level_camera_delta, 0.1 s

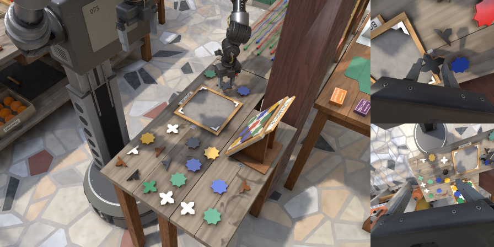R -138 547 830, 0 100 0, 63 0 78, 110. L 193 1007 1140, 0 100 0, 95 0 30, 47. Base. Camera 1879, 0 75 66, 100 0 0

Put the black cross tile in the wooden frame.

R500500500 L454501462500505500488
